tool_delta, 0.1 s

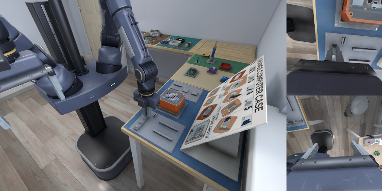R -269 211 229, 0 100 0, -62 0 -78, 110. L 2 457 434, 0 100 0, 82 0 -57, 11. Base. Camera 484, -2 62 78, 100 4 0

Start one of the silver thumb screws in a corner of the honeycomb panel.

R500500500500500500500 L500500494500500500490 B500500500
